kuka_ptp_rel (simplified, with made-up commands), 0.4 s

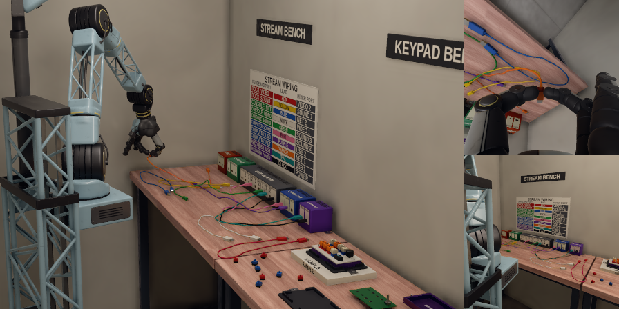R joints -60 23 -22 114 13 28 -81, 550 434 132, 23 16 -96, -37 93 7, 7, tips 0 -17 159, 30 108 170, 0 13 161, -30 100 175. Torso joints 469. Base. Camera -899 -2158 818, 57 79 -23, 81 -58 1

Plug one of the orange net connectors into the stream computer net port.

PTP_REL {A1 1.82, A2 -5.11, A3 -2.26, A4 9.41, A5 -0.89, A6 -4.84, A7 -2.07}
GRIP(0.0)
SET_thumb({thumb_x 0.0, thumb_y 1.0, thumb_z 0.0})
SET_index({index_x 0.0, index_y 2.7, index_z -2.2})
SET_middle({middle_x 0.0, middle_y -1.0, middle_z -0.9})
SET_ring({ring_x 0.0, ring_y -1.1, ring_z 0.0})
